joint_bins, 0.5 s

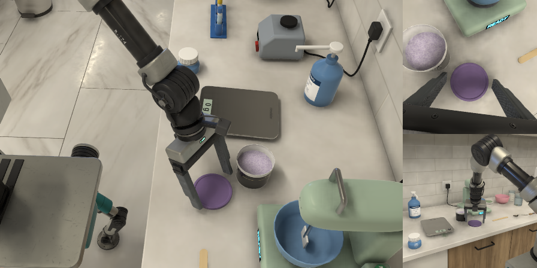R joints 150 -51 139 99 41 26 -173, 616 -53 938, 29 -21 -93, -59 -81 0, 107. Torso joints 273. Camera 588 -508 1710, 0 62 -79, 100 3 2

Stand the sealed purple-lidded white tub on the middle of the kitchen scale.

129 126 130 127 129 126 127 213 128
